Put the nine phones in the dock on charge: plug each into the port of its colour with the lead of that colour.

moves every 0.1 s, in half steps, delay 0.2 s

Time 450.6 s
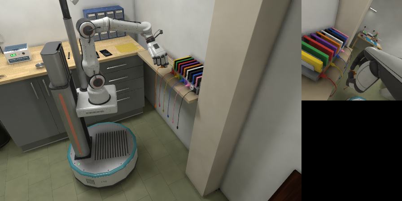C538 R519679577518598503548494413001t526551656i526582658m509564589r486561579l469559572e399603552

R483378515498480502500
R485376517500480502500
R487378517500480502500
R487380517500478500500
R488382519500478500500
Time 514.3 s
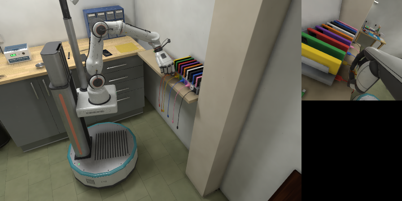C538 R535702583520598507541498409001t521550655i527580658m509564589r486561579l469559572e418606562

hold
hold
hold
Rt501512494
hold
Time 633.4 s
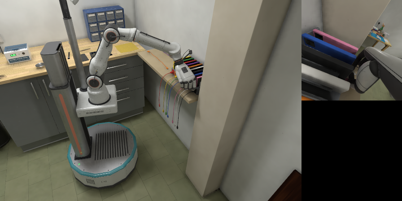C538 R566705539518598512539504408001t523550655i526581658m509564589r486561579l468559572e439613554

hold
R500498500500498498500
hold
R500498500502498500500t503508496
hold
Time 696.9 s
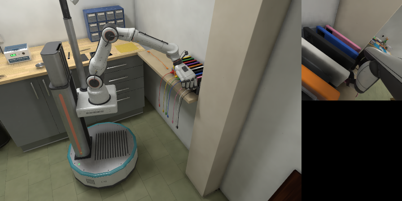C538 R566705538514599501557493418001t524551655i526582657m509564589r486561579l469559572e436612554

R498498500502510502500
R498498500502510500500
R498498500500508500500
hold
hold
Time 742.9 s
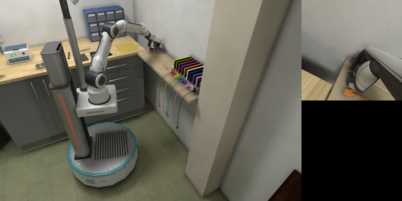C538 R505709714499599515589494545001t526551656i526582658m509564589r485561579l469559572e428622599

Rt500499500i500501500l500500501
Rt500498500i500502500l501500500
Rt500497500i500503500l501500500
Rt500494499i500506499m500498505r500499502l501499502
Rt499492499i499508499m500499508r501497508l502496505
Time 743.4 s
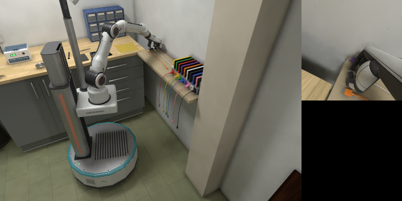C538 R505709714499599515589494545003t525550656i526583658m509564589r485561580l468559572e428622599

Rt499494499m500500510r500498505l501497508
Rm500500509r500498509l500499505
Rm500499507r500498507l500500503
Rm500500503l501500502
Rm500500503r500500503l501500502
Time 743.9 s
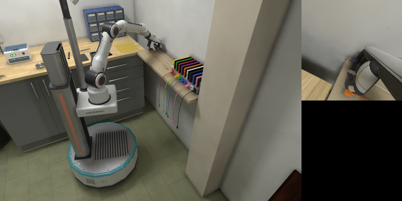C538 R505709714499599515589494545014t524542655i525591657m509563601r486558588l469556580e428622599

Rr500500502l501500502
Rl501500503
R500498498m500499502
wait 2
R498498498
R498496498
R498494498
R496488494
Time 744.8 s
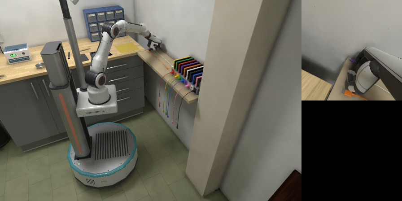C538 R505710714499599515589494545014t524542655i525592657m509561606r486557594l470556584e428623599

R491484493500500502500
R489482491
R489484489
R489484489
R489488491
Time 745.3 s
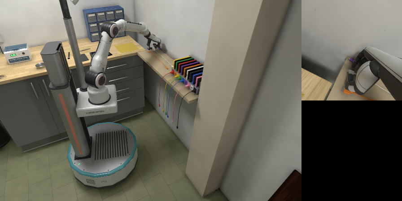C538 R504707713498599515589495544014t524542655i525592657m509561606r486557594l470556584e427621598

R491494493
R496496496
hold
hold
hold
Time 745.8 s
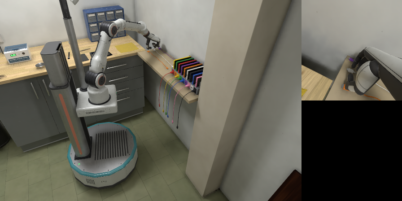C538 R502705712498599515589494545014t524542655i525592657m509561606r486557594l470556584e425619596

hold
R504502498500498502500i500499499
R512506497t500503499i500496498m500500498r500500498l500500499
R518510495502496500500t500502500i500497500m499500500r500501500l500499501
R518510495i500499500r500500499
R516514495500498500500t500504499i500496499m500500497r500501497l501500498
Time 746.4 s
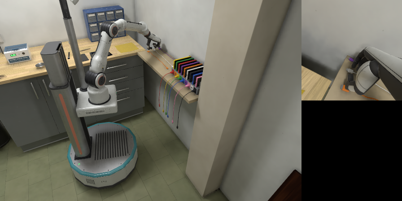C538 R504706712497599515589495546011t524543654i525590656m509561605r486557593l470556584e427620596

R512514497500498500500t500499500i500499500m500501500r500500501l501500500
R506510498t500502499i500497499m500501499r500500499l500500499
R500506498t500499501i500501501m500501503r500500502l500500502
R498504498m500500502r500500501
hold
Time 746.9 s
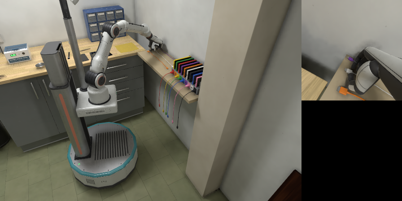C538 R507710711497599515588495548009t524545654i525588656m509562604r486557593l470555584e429622597

hold
Rt500503500i500497500
Rt500505500i500495500
Rt500505500i500495500
Ri501495500
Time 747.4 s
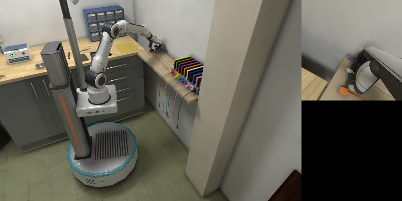C538 R507711711497599515588495548007t524546655i525588657m509562605r486557594l470555585e429622597

Rt500503500i501495500
Ri501494500
Rt500500499i500498498m500500499r500500499l500500499
Rt501504497i501495496m500500496r500500496l501500496
Rt501507496i501493495m500499495
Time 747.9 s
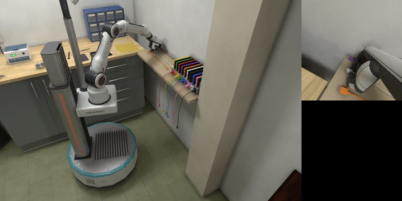C538 R507711711497599515588495547001t524550655i526582658m509562605r486557594l470555585e429622597

R498496498i501494497m500500495r500500496l501501496
R498492498t501508497i501493497m500500495r500500496l501501496
R500484498m500500495r500500496
R500478496m500500496r500501496l501501497
R498482496i501492497m500500496r500501496l500501497
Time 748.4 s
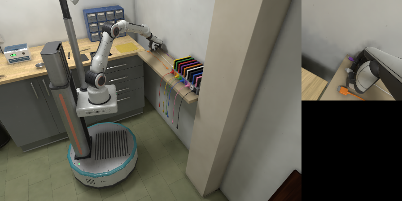C538 R507710711497599515588495548000t525550654i526581656m509562598r486557588l470556579e429622597

R498488498m500500496r499501496l500501497
Rm500500496r499501496l500501497
hold
Rt501508496m500501497r500502498l500501498
hold
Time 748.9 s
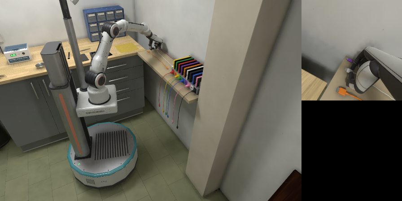C538 R507707711497599515588495547000t525550655i526581657m509561592r486558582l470558574e429621597

Rm500502498r500502498
R498506498
R498512498
R498514498
R500510496t500506497i501494497
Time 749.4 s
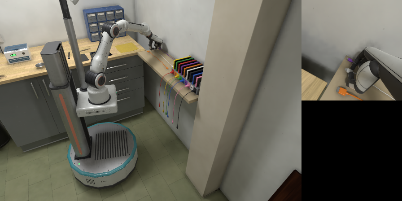C538 R507708711497599515588495547001t525550654i526581657m509563589r486560580l469559573e429621597

Rt500502499i500498499
Rt500499500i500501500
R498498498t500498500
Rt500497500i499502500
Rt500497500i499503500
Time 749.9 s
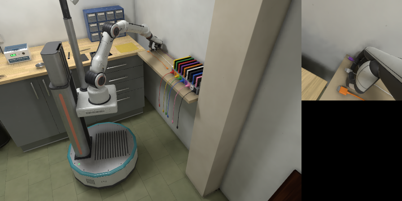C538 R507710711497599515588495548002t525549654i526582657m509564589r486560580l469559573e429622597

Rt500495500i499507500m500499503r500499502l500499502
Rt500498500i499505500m500499508r500496504l501497504
Rm500497510r500498508l501497508
Rm500498510r500499506l501499505
Rm500500508r500500504l500500503
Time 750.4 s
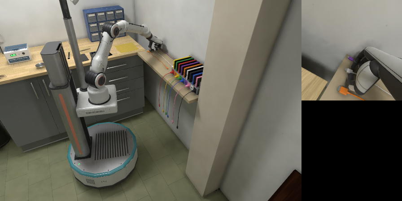C538 R507711711497599515588495548009t524544654i525588657m509562594r486558583l469557575e429622597

Rm500500503r500500503l500500502
R498496498m500501503r500500503l500500502
R498494498m500501503r500500503l501500502
R498492498r500500503l501500502
Ri500500499r500500503l501500502
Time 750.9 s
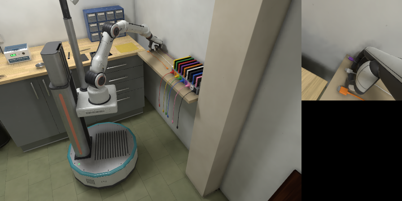C538 R507710711497599515588495547009t524545654i525589657m509561603r486558590l469556581e429622597

R500496498l500500502
R500496498l500500502
hold
hold
Rt500503500i500498500
Rt500505500i501495500
